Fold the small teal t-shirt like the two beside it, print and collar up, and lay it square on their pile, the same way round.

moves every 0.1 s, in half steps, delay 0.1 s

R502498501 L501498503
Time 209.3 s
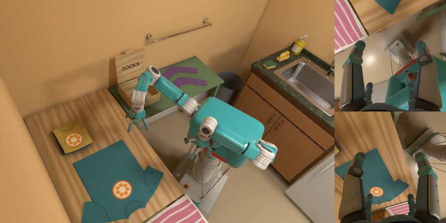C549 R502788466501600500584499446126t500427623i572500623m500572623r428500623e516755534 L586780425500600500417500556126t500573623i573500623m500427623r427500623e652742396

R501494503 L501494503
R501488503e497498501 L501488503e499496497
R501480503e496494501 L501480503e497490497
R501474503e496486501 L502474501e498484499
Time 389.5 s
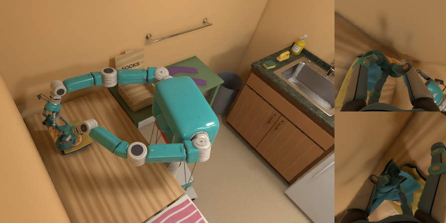C549 R374803473467589469579544543006t500494622i595500609m500514623r403500608e454760527 L401797441422562509441433455003t500507623i530500623m500491622r403500607e506764401

R511510506503500497500 L512512508501500496500
R512514508504500495500 L514516509502500494500
R513516511506500494500 L514518509502500494500
R516516510506500494500 L516520510502500494500
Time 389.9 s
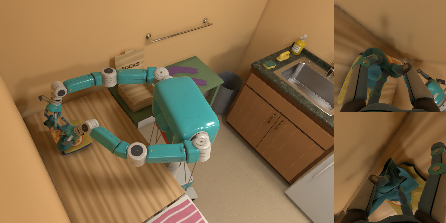C549 R376806475470591472580540544006t500494622i595500609m500514623r403500608e454762528 L403800443425565510438436455003t500507623i530500623m500491622r403500607e506765401

R516516510504500495500 L516520510503500492500
R515516512504500495500 L516518510503500492500
R515518512506500494500 L515518512502500494500
R516518510506500494500 L514518509500500494500
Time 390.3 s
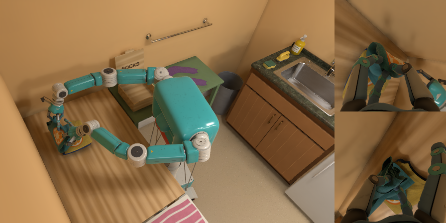C549 R380811477474594476582534546006t500494621i595500609m500514623r403500608e454764530 L406805445428569511435440453003t500507622i530500623m500491622r403500607e506767401

R514516509506500494500 L514520509501500492500
R513514511504500495500 L514518509502500494500
R513512506504498495500 L513512506501500496500
R509508505 L509508505501498496500
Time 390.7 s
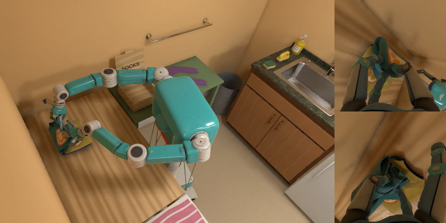C549 R382815479478596480583529547006t500494621i595500609m500514623r403500608e454765530 L409810447431572512432443453003t500507622i530500623m500491622r403500607e507769401

R507504505501500498500 L507504505
L505500504
L504498501
hold
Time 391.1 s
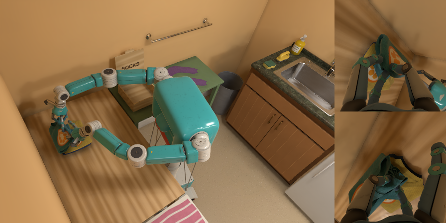C549 R383817480480596481584527547006t500494621i595500609m500514623r403500608e454766531 L410812448432573512432444452003t500507622i530500623m500491622r403500607e507770402

hold
hold
hold
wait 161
R504498501502500501500 L504498501501500498500
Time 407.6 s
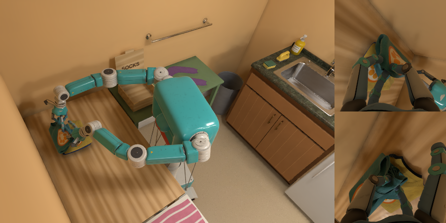C549 R383817480480596481584527547006t500494621i595500609m500514623r403500608e454766531 L410812448432573511432444452003t500507622i530500623m500491622r403500607e507770402

R506500502503500499500 L507500505501500496500
R507502505503500497500 L508504507501500496500
R509502505503500497500 L512506508502502494500
R512504508504498495500 L516510510505502493500
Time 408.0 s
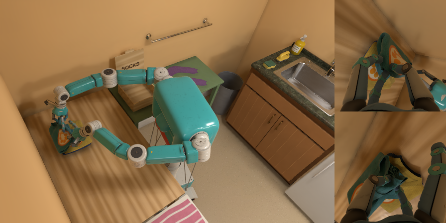C549 R384818480482597483584525548006t500494621i595500609m500514623r403500608e454766531 L411813449435575513430447452003t500507622i530500623m500491622r403500607e507770402

R513508511506498496500 L518510510505500491500
R515510512506500496500 L517514512504500489500
R515510512506500494500 L517514512504500489500
R515510512506498494500 L519514513503500491500
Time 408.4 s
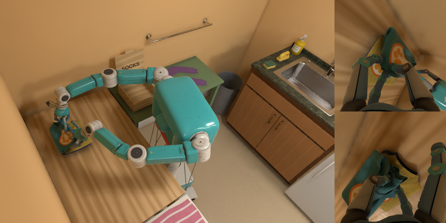C549 R387821483486598487585519549006t500495621i595500609m500514623r403500608e454767532 L415817451441579516426455450003t500507622i530500623m500491622r403500607e507772403

R516508508506498494500 L519514513503500491500
R516510510506498494500 L519514513506500489500
R516512510505498493500 L519514513506500489500
R516512510505498493500 L517516512504500489500
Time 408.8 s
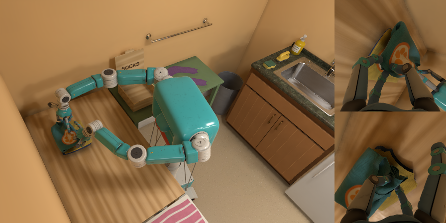C549 R390824485491599491585512551006t500495621i595500609m500514624r403500608e454768532 L419821454447583518423462449003t500507622i530500623m500491622r403500607e507773403

R515510512506498494500 L517516512505500487500
R513510511506498494500 L517516512505500487500
R514512509506498494500 L518516510504500489500
R514512509506498496500 L517516512504500489500
